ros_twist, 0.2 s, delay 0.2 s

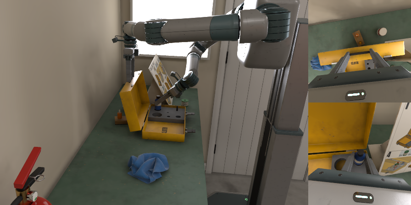R 526 -256 83, 72 -19 -67, -25 -97 0, 38. L 666 -118 272, 0 0 -100, 0 -100 0, 80. Base. Camera 380 1325 738, 10 -92 -38, -99 -12 3

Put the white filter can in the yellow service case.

right_twist: {linear: {x: 0.001, y: -0.005, z: -0.028}, angular: {x: 0.00, y: 0.00, z: 0.00}}
right_gripper: {position: 0.030}
left_twist: {linear: {x: 0.000, y: 0.000, z: 0.000}, angular: {x: 0.00, y: 0.00, z: 0.00}}
left_gripper: {position: 0.070}
cmd_vel: {linear: {x: 0.000, y: 0.000}, angular: {z: 0.00}}
